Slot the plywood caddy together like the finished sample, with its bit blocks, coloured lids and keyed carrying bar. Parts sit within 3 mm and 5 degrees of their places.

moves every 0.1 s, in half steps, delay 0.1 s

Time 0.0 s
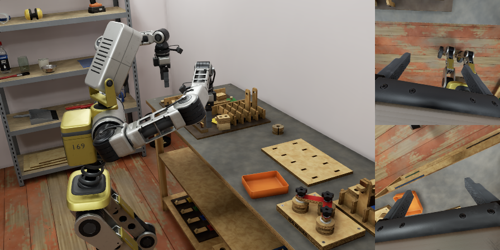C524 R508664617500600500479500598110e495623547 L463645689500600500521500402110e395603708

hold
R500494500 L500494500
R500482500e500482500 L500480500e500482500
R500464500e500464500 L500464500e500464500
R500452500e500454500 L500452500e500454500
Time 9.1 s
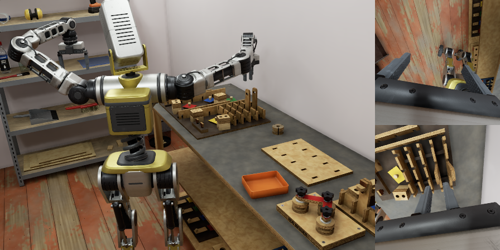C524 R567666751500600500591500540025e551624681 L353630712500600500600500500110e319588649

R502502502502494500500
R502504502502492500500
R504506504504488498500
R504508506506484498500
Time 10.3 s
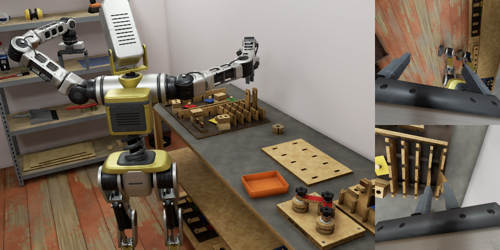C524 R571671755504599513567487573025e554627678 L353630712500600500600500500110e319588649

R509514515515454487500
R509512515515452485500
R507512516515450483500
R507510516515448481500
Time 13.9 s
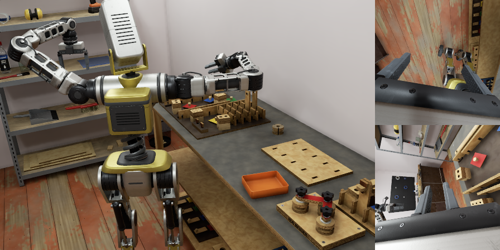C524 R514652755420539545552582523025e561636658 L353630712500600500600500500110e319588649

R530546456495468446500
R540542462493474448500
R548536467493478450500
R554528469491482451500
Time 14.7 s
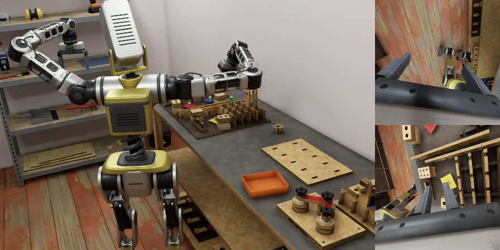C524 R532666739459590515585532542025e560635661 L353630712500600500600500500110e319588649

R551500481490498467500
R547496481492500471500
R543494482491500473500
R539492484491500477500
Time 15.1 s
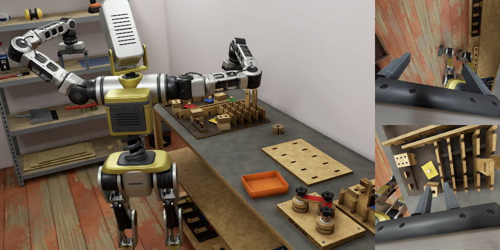C524 R543666735481598507590514542025e560634662 L353630712500600500600500500110e319588649

R531492488493500482500
R525492489495502486500
R521494491497502488500
R514496493497500490500
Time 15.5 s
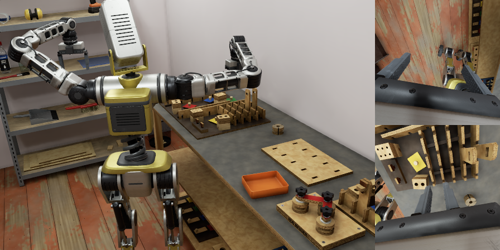C524 R550665732495600502591504541025e560634663 L353630712500600500600500500110e319588649

R508496496
R504498498498500498500
hold
hold
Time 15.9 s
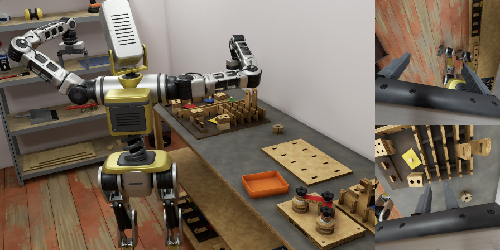C524 R552664731500600500591500541025e560633663 L353630712500600500600500500110e319588649

hold
R509504515
R522508531
R539514554e485508547
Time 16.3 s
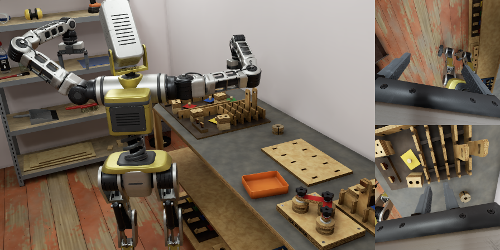C524 R554664733500600500591500541025e560633664 L353630711500600500600500500110e319588649

R552518569
R554528571
R551536565502502498500
R534538544
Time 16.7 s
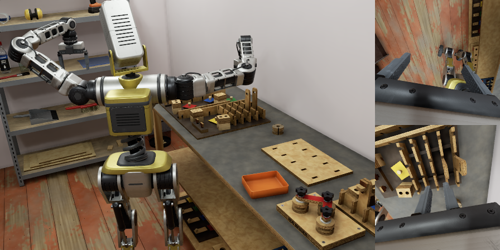C524 R564669746499600499591501541025e555634676 L353630712500600500600500500110e320589649

R517534521
R506520506
R502508500
hold
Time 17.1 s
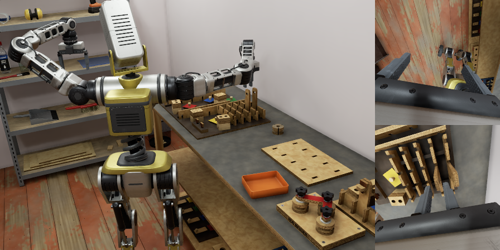C524 R568675751500600500592500540025e552635682 L353630712500600500600500500110e320589649

hold
R500508500500498500500
R500522498
R500550498
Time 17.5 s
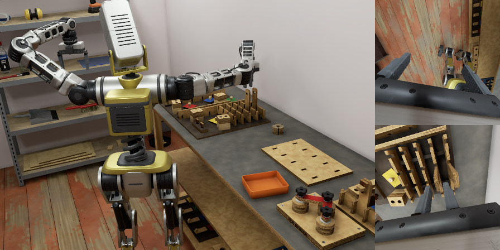C524 R568676751500600500591500541025e552636681 L353630712500600500600500500110e320589649

R500570500
R500568500
R500550500
R500528500
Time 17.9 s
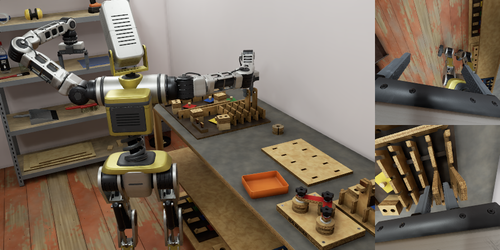C524 R568689750500600500591500541025e553640680 L353630712500600500600500500110e320589649

R500512500500500500475
hold
hold
hold
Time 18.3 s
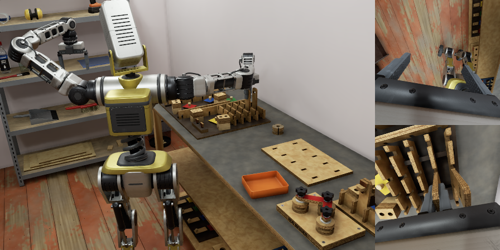C524 R568692750500600500591500541009e553641680 L353630712500600500600500500110e320589649

R500496500
R500480500
R500458500
R498428496500502500500
R499406486500506500500
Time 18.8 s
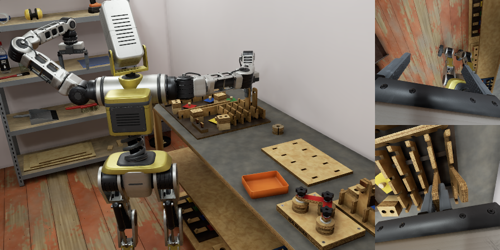C524 R568688750500600500591500541009e553640680 L353630712500600500600500500110e320589649

R498408456500518500500
R496430422500530502500
R496464396500542502500
R494492384498548500500
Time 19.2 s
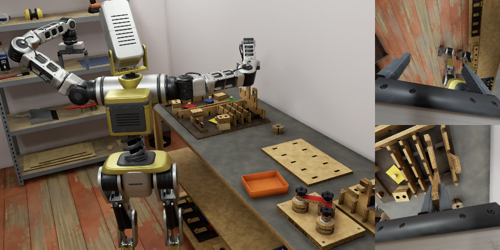C524 R567670741500600501596500529009e557635673 L353630712500600500600500500110e320589649

R495508380498550500500
R497510380500550502500
R505512380500552502500
R515512381498552502500
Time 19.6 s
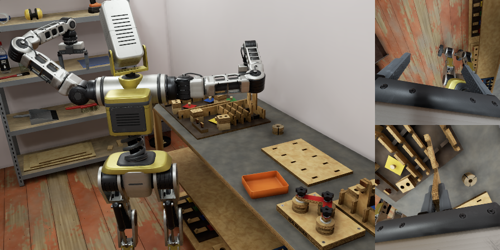C524 R566669720501600501600499498009e562635647 L353630712500600500600500500110e320589649

R524512383498554502500
R534512386500554502500
R548510390500554500500
R558510397500554500500e468492422
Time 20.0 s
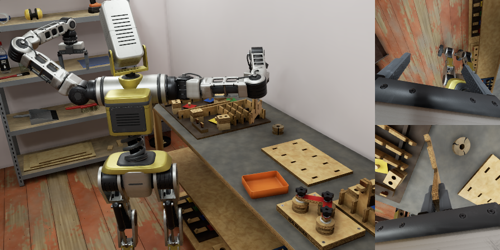C524 R572672692500600501590500456009e559632622 L353630712500600500600500500110e320589649

R567510404498554500500e471498438
R573512408498552500500e473500448
R575516410500550500500e478498463
R571520416500548500500e483502473
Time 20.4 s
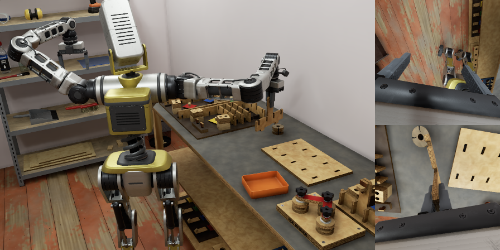C524 R585674671500600500565500424009e552630607 L353630712500600500600500500110e319588649

R558538431500540498500
R541556452498528498500
R523556475498514500500
R508544492500504500500
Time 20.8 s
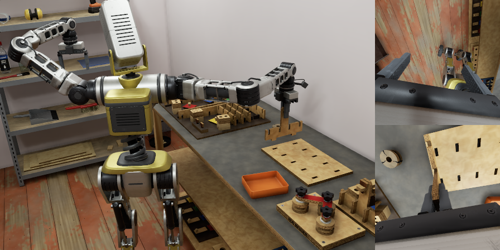C524 R598682656500600500540500408009e549632602 L353630712500600500600500500110e319588649

R500524500
hold
hold
hold
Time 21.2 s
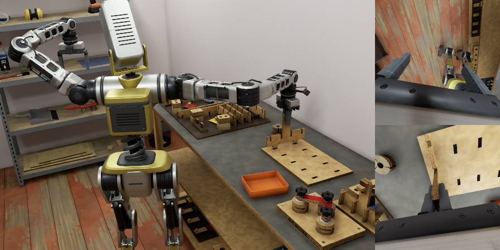C524 R599689655500600500539500408009e549632602 L353630712500600500600500500110e319588649

R500506504
R502512506
R502518504500498500500
R500522502e502510502 Le498500500
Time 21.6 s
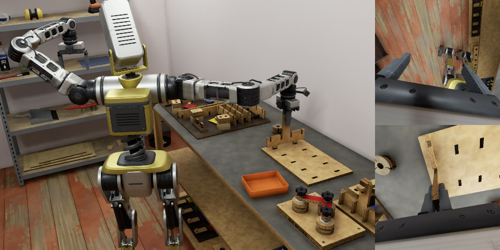C524 R599690655500600500539500408009e549633603 L353630712500600500600500500110e319588649

R500524500e502514500
R500522500
R500516500500500500500
hold
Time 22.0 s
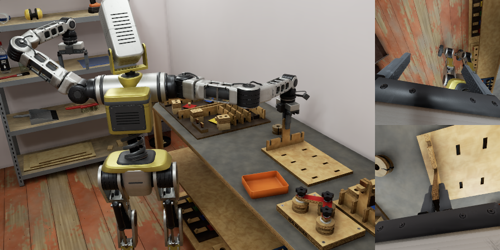C524 R599694655500600500539500408009e550634603 L353630711500600500600500500110e319588649

R500510500
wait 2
R500504500
R500500502500500500513
hold
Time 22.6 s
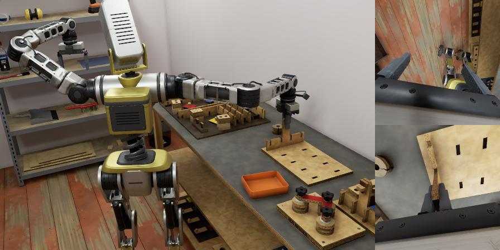C524 R599694655500600500539500408009e550634603 L353630712500600500600500500110e319588649

hold
hold
R500496500
R500480500
R498460498
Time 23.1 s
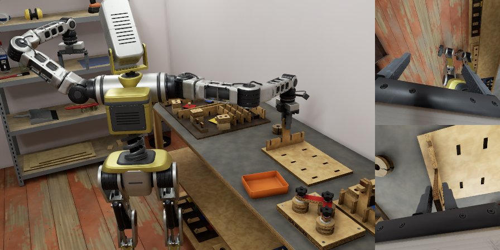C524 R599694656500600500539500408022e550634603 L353630712500600500600500500110e319588649

R498434498
R498412504500498500503e502486504
R489412525500488500500
R477430551500474500500e515474527
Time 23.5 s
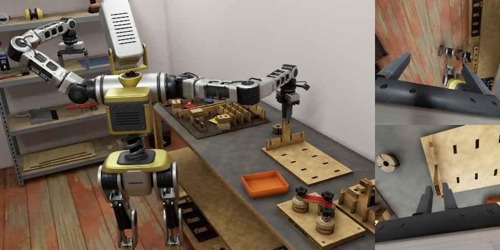C524 R599683655500600500539500408022e550631603 L353630712500600500600500500110e319588649

R466470578500462500500e518472535
R457506596500454500500
R454524602500450500500
R454528602500448500500
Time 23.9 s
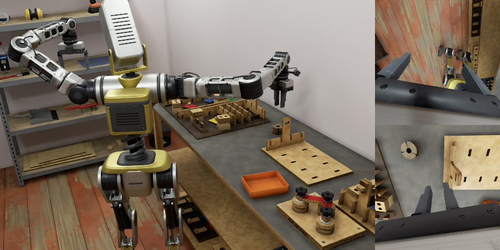C524 R593672668501600500558500418025e553627610 L353630712500600500600500500110e319588649

R454526602500448500500
R452526602500450502500
R454526602500450502500
R454526602500450500500
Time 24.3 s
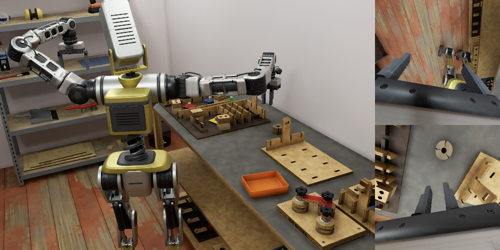C524 R582678693500600500587500450025e559629624 L353630712500600500600500500110e319588649

R454524602502450500500
R454526600502450500500
R454526600500450500500
R454526602500450500500
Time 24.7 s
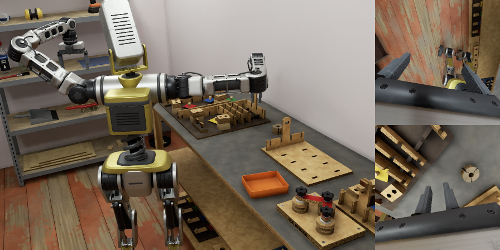C524 R572684714500600500599500486025e562633643 L353630712500600500600500500110e319588649

R454526602502450500500
R455526598502450498500e483516593
R459530590500454498500e475514587
R466534576500462500500
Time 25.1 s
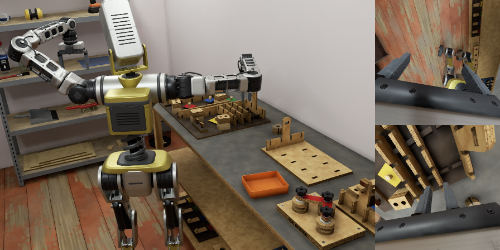C524 R562690736500600500597500523025e560639664 L353630712500600500600500500110e319588649

R480540545500478500500
R495536516502492500500
R500522500
hold
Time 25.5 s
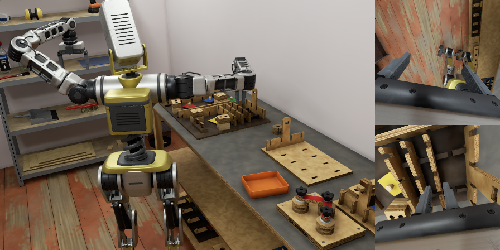C524 R557697746500600500591500541025e556642674 L353630712500600500600500500110e319588649

hold
hold
R502508498
R502520496
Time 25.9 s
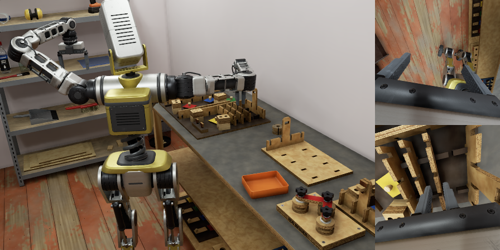C524 R557698746500600500591500541025e556642674 L353630712500600500600500500110e319588649

R502534496
R500540498
R500536500
R500526500
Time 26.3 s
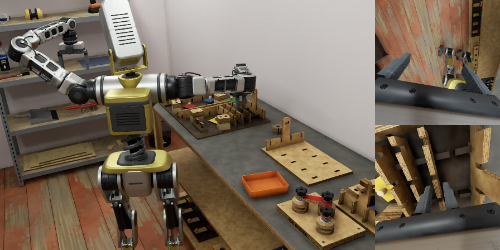C524 R558705746500600500591500540025e556644674 L353630712500600500600500500110e319588649

R500516500
R500508500500500500476
hold
hold
